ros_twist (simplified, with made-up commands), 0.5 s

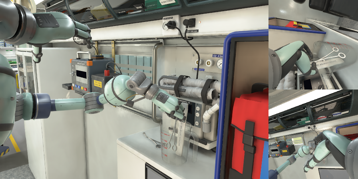R 412 -37 434, -25 81 -54, 76 51 42, 96, tips 15 -12 123, 21 106 124, 4 106 125, -13 107 122. L 713 289 159, 54 46 -71, -65 76 -1, 12, tips 17 -28 107, 18 -64 108, 7 -45 63, -10 -43 56. Camera 651 -528 436, -13 97 -19, 99 14 0

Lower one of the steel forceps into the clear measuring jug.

right_twist: {linear: {x: 0.000, y: 0.000, z: 0.000}, angular: {x: 0.00, y: 0.00, z: 0.00}}
right_gripper: {position: 0.096}
right_thumb: {thumb_x: 0.000, thumb_y: 0.000, thumb_z: 0.000}
right_index: {index_x: 0.000, index_y: 0.000, index_z: 0.000}
right_middle: {middle_x: 0.000, middle_y: 0.000, middle_z: 0.000}
right_ring: {ring_x: 0.000, ring_y: 0.000, ring_z: 0.000}
left_twist: {linear: {x: 0.000, y: 0.000, z: -0.056}, angular: {x: 0.00, y: 0.00, z: 0.00}}
left_gripper: {position: 0.000}
left_thumb: {thumb_x: 0.000, thumb_y: 0.000, thumb_z: 0.000}
left_index: {index_x: 0.000, index_y: 0.000, index_z: 0.000}
left_middle: {middle_x: 0.000, middle_y: 0.000, middle_z: 0.000}
left_ring: {ring_x: 0.000, ring_y: 0.000, ring_z: 0.000}
